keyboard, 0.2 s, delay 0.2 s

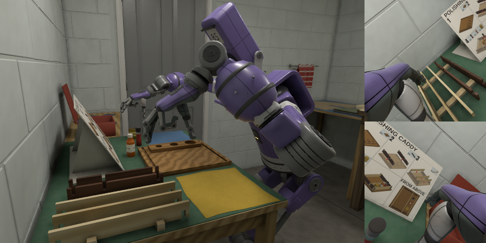R -258 239 1173, -31 95 -6, -91 -31 -28, 96, tips 15 -12 123, 24 105 124, 6 106 125, -10 40 67. L -29 175 563, 0 100 0, 98 0 19, 96, tips 15 11 123, 23 -103 125, 6 -105 125, -10 -40 66. Base. Camera 395, 0 23 97, 100 -1 0

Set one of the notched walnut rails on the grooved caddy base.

L> a17 f9 w11 e7 x34 thumb 0 -9 0 index 0 8 0 middle 0 9 0
